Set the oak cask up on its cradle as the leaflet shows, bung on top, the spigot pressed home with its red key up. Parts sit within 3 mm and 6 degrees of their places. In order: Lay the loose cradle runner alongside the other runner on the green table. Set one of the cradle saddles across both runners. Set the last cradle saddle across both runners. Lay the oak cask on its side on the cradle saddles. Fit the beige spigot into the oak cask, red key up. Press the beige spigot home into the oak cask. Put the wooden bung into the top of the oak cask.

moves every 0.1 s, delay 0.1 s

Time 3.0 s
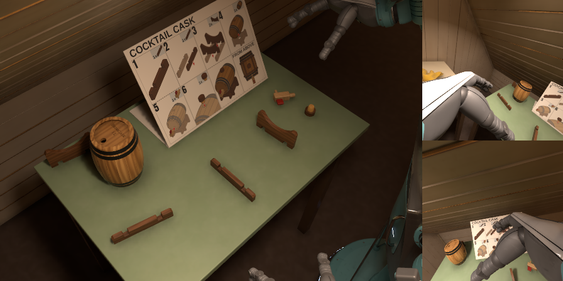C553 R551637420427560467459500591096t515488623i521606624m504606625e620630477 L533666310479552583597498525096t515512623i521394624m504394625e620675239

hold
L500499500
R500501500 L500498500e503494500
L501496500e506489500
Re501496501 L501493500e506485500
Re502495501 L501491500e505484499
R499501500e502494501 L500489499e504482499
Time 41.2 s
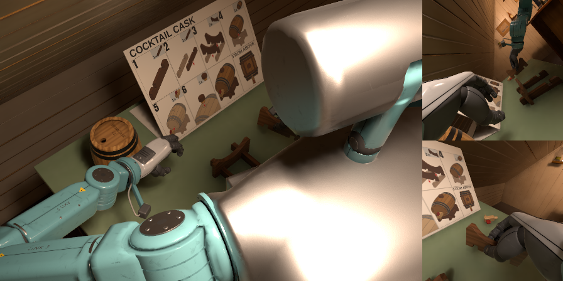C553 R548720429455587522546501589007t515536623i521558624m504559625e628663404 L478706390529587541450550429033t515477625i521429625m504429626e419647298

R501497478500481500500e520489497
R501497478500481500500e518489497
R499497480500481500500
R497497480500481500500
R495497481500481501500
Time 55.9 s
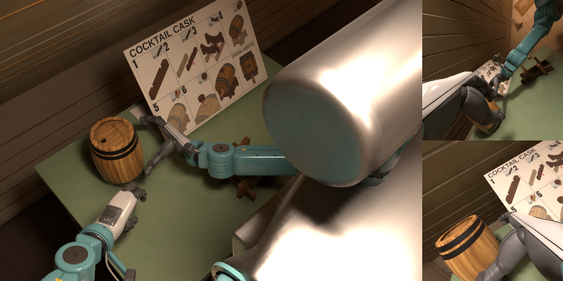C553 R454715406406531485484500599096t515463606i521630607m504631608e573691381 L461706357515587548475550417033t515477625i521429625m504429626e434647251

R481506497
R484505498
R487505498
R489504498
R493502499
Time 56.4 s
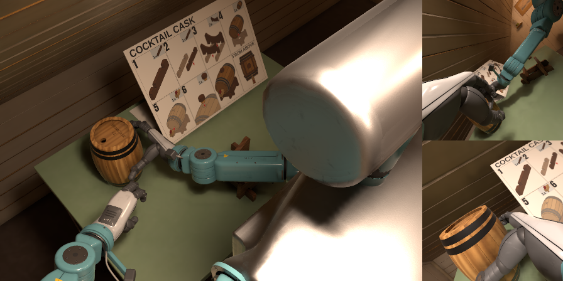C553 R445718404406531485484500599096t515463606i521630607m504631608e563690377 L461706357515587548475550417033t515477625i521429625m504429626e434647251

hold
hold
Rt500502502i500498502m500497502
Rt500505505i500495505m500495505
Rm500495505
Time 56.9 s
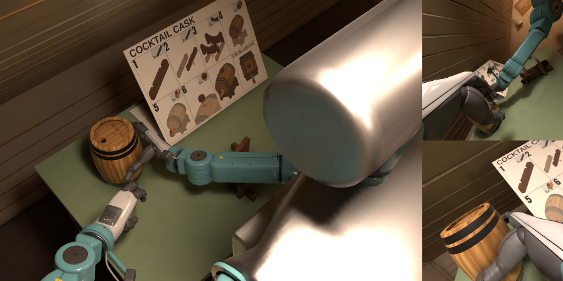C553 R444718404406531485484500599096t515465608i521628609m504628610e562689376 L461706357515587548475550417033t515477625i521429625m504429626e434647251

Rt500504504i500494505m500495504
Rt500503503i500493505m500494504
Rt500503502i500493505m500494504
Rt500503502i500494504m500495504
Rt500503502i500494504m500495504
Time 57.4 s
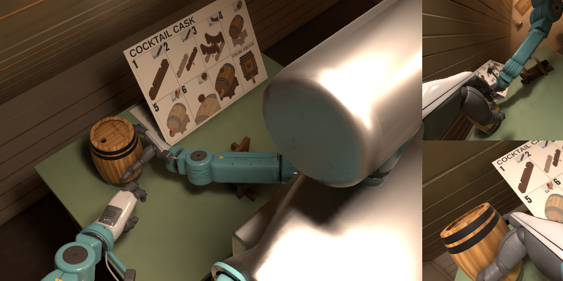C553 R444719404406531485484500599096t515471613i521619616m504620617e562689376 L461706357515587548475550417033t515477625i521429625m504429626e434647251

Rt500503502i500499501m500495504
Rt500503502m500494504
Rt500504502i500500499m500494503
Rt500505502m500499500
Rt500505503
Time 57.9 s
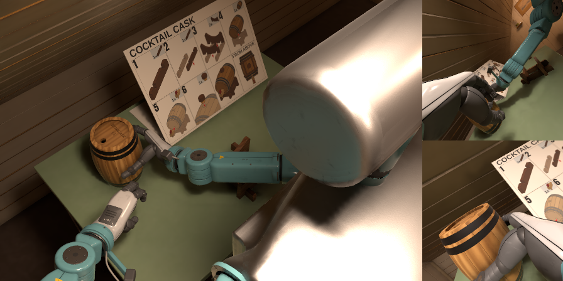C553 R444719404406531485484500599096t515476616i521617617m504615621e562689377 L461706357515587548475550417033t515477625i521429625m504429626e434647251

hold
Rt500503502i500502499
Rt501505501i500497501m500496501
R500500500t501524506i499485505m500488502
Rt502544506i499472507m500481503
Rt503551505i499469507m500478503
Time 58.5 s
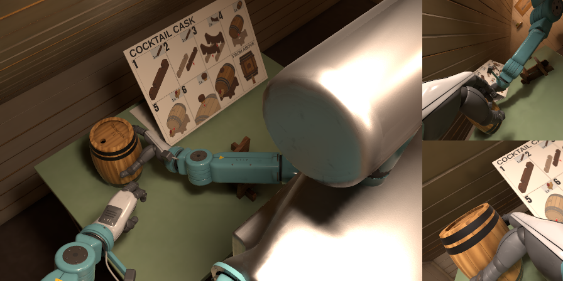C553 R444719404406531485484500599096t515482619i521614618m504614621e562689376 L461706357515587548475550417033t515477625i521429625m504429626e434647251

Rt503550504
Rt503550504
hold
hold
R499494500
R499487500
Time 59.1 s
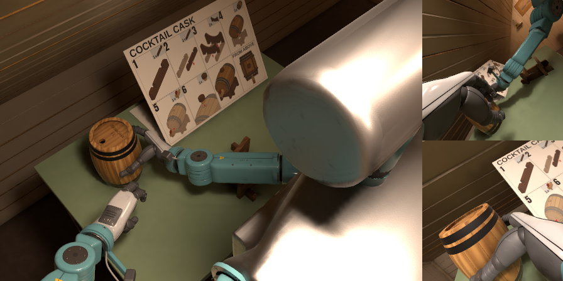C553 R444718404406531485484500599096t516483620i521614618m504613621e563690377 L461706357515587548475550417033t515477625i521429625m504429626e434647251

R500481501e505498513
R502479500501499500500
R505482500503498500500
R507487500505496500500
R511492500507495500500t502550503m501478503
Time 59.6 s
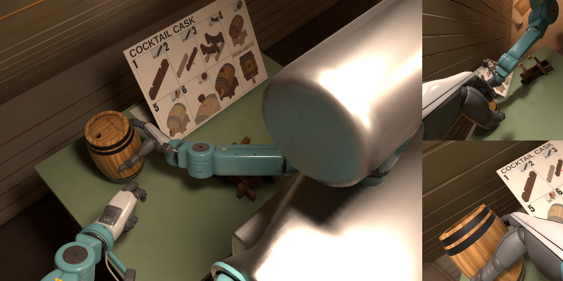C553 R446710404407532484482497598096t514483620i520614618m503614621e567689383 L461706357515587548475550417033t515477625i521429625m504429626e434647251

R514495501508493501500
R518496501510492501500
R521495501512491500500
R523495500513489500500
R524495501514488501500
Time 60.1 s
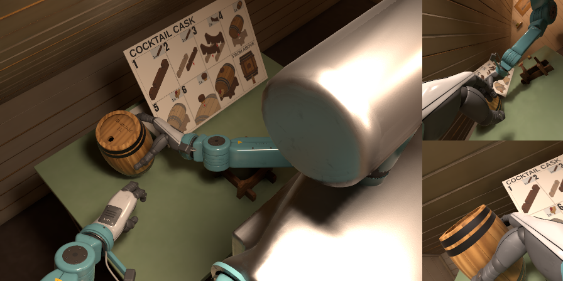C553 R455708404410536477468480593096t513483620i520614618m503614621e579689390 L461706357515587548475550417033t515477625i521429625m504429626e434647251

R525494501514488501500
R525494501514489500500
R525494501515489500500t504549503i500470506m501477503
R525494500515489500500
R525494500514489500500
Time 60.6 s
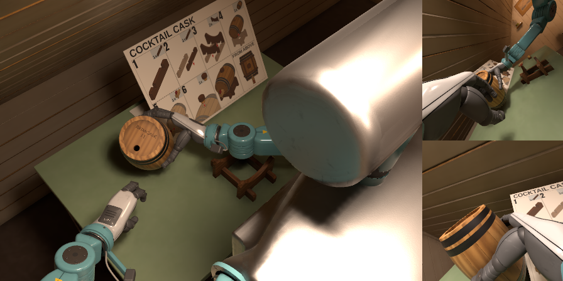C553 R468706404416544469450457575096t513483620i520614618m503614621e593687394 L461706357515587548475550417033t515477625i521429625m504429626e434647251

R524494500514489501500
R524495501514488501500e518506485
R525495500514488500500e516504488
R525494500514489500500e516500495
R525494500514489500500
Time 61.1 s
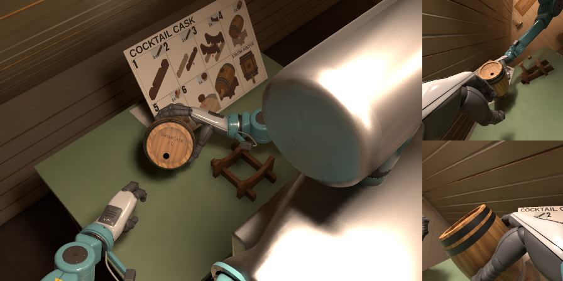C553 R481704404423553464436440549096t514483620i521614618m503614621e603688390 L461706357515587548475550417033t515477625i521429625m504429626e434647251

R524494501514489500500
R524494500514489500500
R524494500514489500500t503548503m501476503
R525494500514488501500
R525494500514488501500
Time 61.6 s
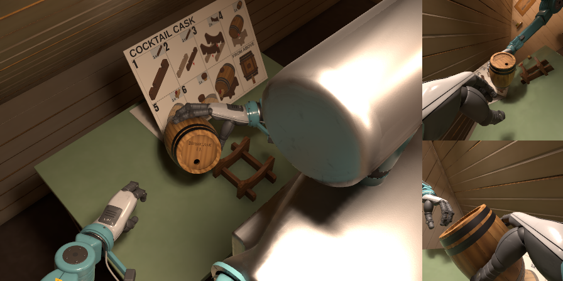C553 R495702404430563465429431517096t515483620i521614618m503614621e612684393 L461706357515587548475550417033t515477625i521429625m504429626e434647251

R524494500514489500500
R524494500514489500500
R525494499514488500500
R525494499514488500500
R524494500514489500500
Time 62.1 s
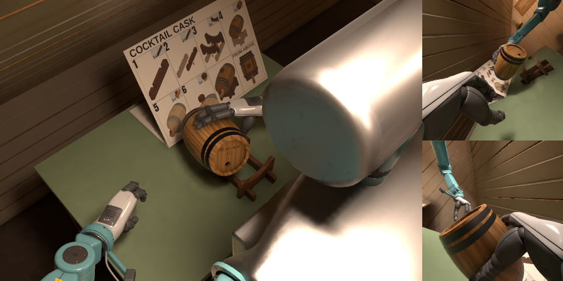C553 R508700404438572469430431483096t516483620i521613618m504613621e620678397 L461706357515587548475550417033t515477625i521429625m504429626e434647251

R524494500514489500500t499548503
R524495499514489500500
R522495499513490500500
R519496499511491500500
R515498500509493500500
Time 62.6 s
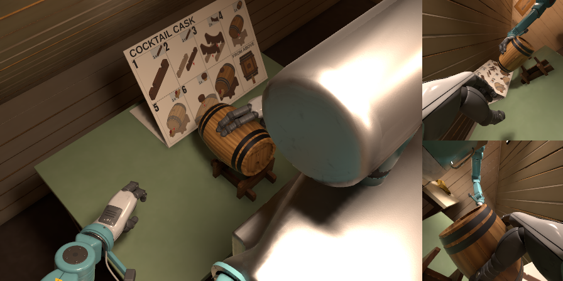C553 R521698404443579476436439453096t516483620i521613618m504613622e627671401 L461706357515587548475550417033t515477625i521429625m504429626e434647251

R512502500507494500500e504497499
R508511499504496500500t498547503
R505518499502498500500
R502518500
R501513500
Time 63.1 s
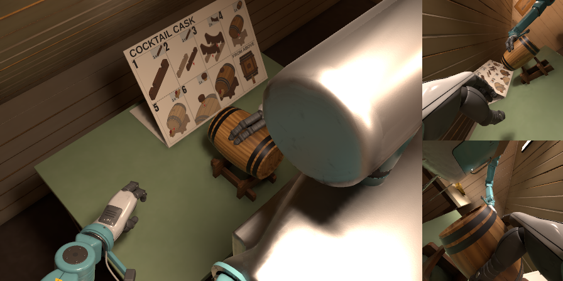C553 R526704404445581479440444443096t516483620i521613618m504613622e627672399 L461706357515587548475550417033t515477625i521429625m504429626e434647251

R500506500
R500502500
hold
Rt497547503i500470506m501476503
hold
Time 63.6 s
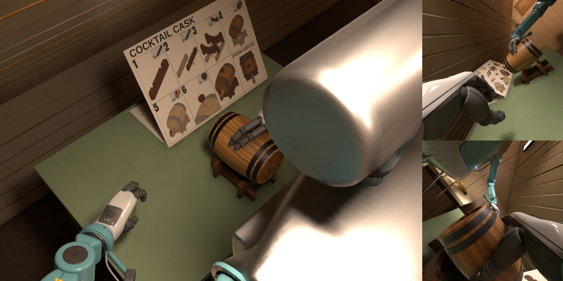C553 R526707404445581479440444443096t516483620i521613618m504613622e627673398 L461706357515587548475550417033t515477625i521429625m504429626e434647251

hold
R501502500501501501500
R501507499502501502500
R501508499502501502500
R501507499
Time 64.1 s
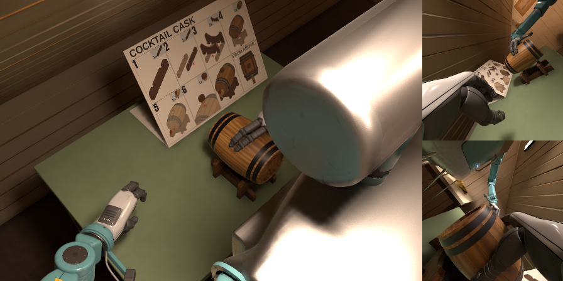C553 R526709404443580481440444442096t514483620i522613619m505614622e627674397 L461706357515587548475550417033t515477625i521429625m504429626e434647251

R501505500
R500504500t500546503m499475502
R500504500
R500503500
R501503500
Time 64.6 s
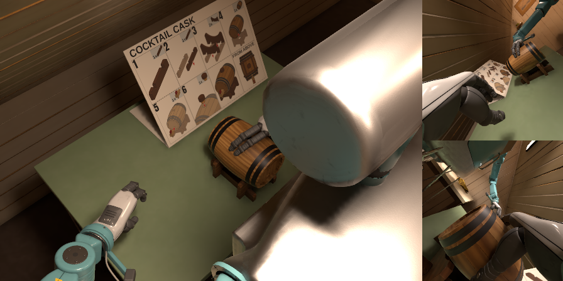C553 R526712404443580482440444442096t514483620i522613619m505614622e626675396 L461706357515587548475550417033t515477625i521429625m504429626e434647251

R501502500
hold
hold
R500499500t501545503
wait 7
R500501499t500531505i499479505m500482503
R500502499t500509502i500494502m500495501
Rt500499500i500501500m500501500
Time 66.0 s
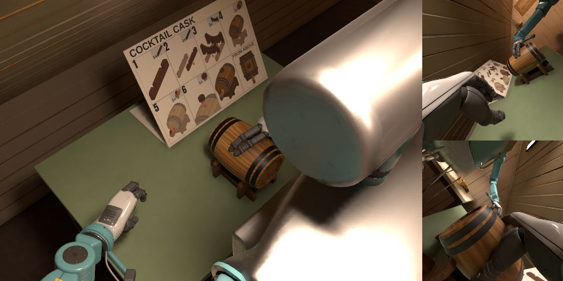C553 R526713404443580482440444442096t514483620i521614618m504614622e626675396 L461706357515587548475550417033t515477625i521429625m504429626e434647251

R500502499t500499499i500501499m500501499
Rt500498499i500501499m500501499
Rt501499498i500502498m500502498
R501500500t501495497i500507495m500506495
R502499501t502488492i500513490m500511490
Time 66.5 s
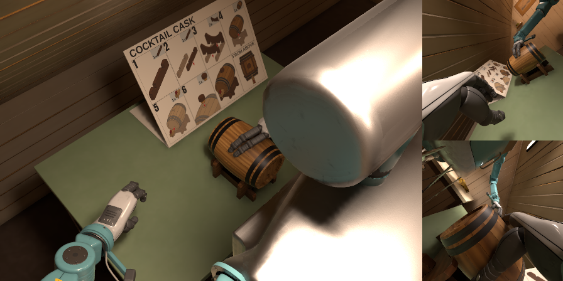C553 R526713404443580482440444442096t515479618i521618615m504618619e626675395 L461706357515587548475550417033t515477625i521429625m504429626e434647251

R501498501t500485489i500511492m500513489
Rt498489490m500509492
Rt500495493
Rt500498497
R501499500
R505493502
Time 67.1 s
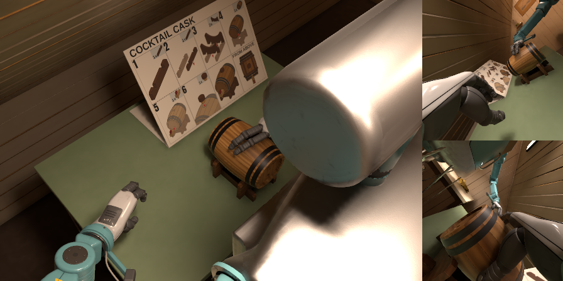C553 R526713404443580482440444442096t515464606i521629607m504631608e627675395 L461706357515587548475550417033t515477625i521429625m504429626e434647251

R510485503
R516477505
R520473507500501500500
R520473510500503500500
R516478513499507500500
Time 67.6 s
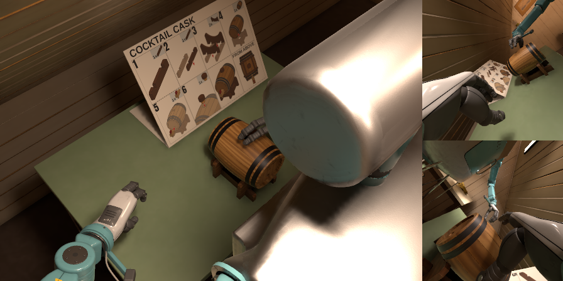C553 R534702407443580483439445443096t515464606i521629607m504631608e636666397 L461706357515587548475550417033t515477625i521429625m504429626e434647251

R508489516498511500500
R501499519497515500500
R497504521497518500500
R496504521497518499500e504504491
R496504521497518499500e503503493
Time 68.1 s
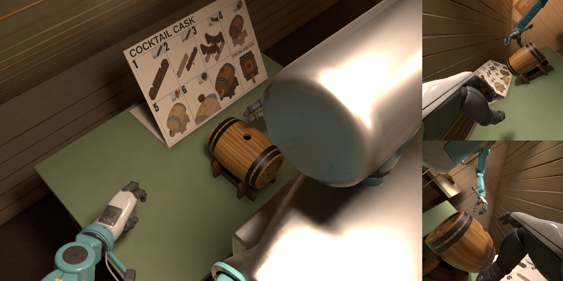C553 R536699417440580494427443462096t515464606i521629607m504631608e640664394 L461706357515587548475550417033t515477625i521429625m504429626e434647251

R496504521497519500500
R496505521497519500500
R496505521497518499500
R496505521497518499500
R495504521497519499500
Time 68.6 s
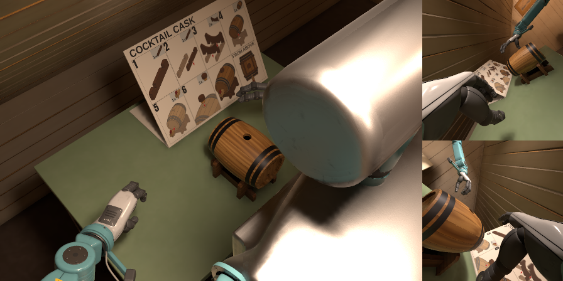C553 R534701429442581509419443492096t515464606i521629607m504631608e641662394 L461706357515587548475550417033t515477625i521429625m504429626e434647251

R494504521497519499500
R493503520497518500500
R494502518497515500500
R498502517498514500500
R500503518498515499500
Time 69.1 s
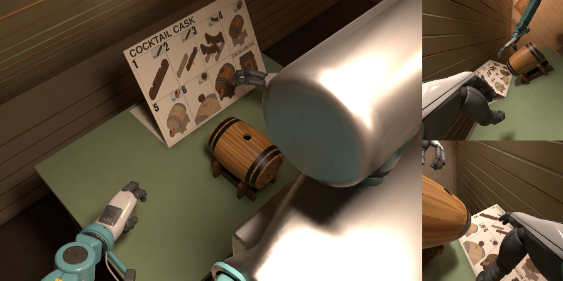C553 R531703440448582522420444521096t515464606i521629607m504631608e638647408 L461706357515587548475550417033t515477625i521429625m504429626e434647251

R498505519497517499500
R497505521497518499500
R496506521497518499500
R495505520497517499500
R495504518497516499500
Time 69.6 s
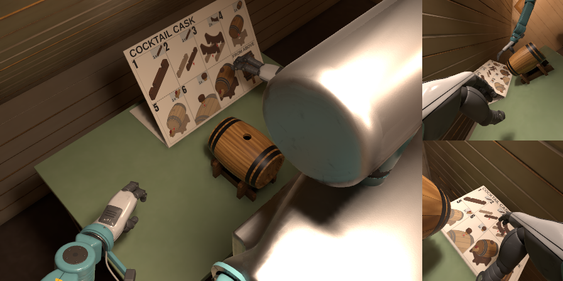C553 R530706451457584532431446548096t515464606i521629607m504631608e632649412 L461706357515587548475550417033t515477625i521429625m504429626e434647251

R496503516497514499500
R497503512498510499500
R498502507499507499500
R499501503
hold
